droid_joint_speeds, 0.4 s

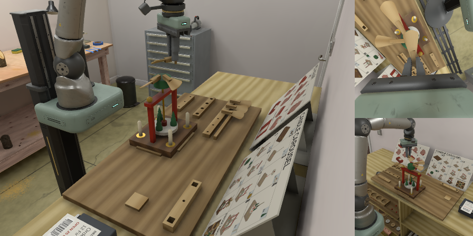R joints -20 12 -23 93 7 78 115, 501 19 1156, -4 3 -100, -88 47 5, 10. Torso joints 517. Base. Camera 903 -687 1381, -42 77 -48, 88 48 -1

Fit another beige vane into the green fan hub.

[0.04, -0.13, -0.13, 0.14, 0.02, -0.01, 0.55, 1.00, 0.000, 0.000, 0.000, 0.000]
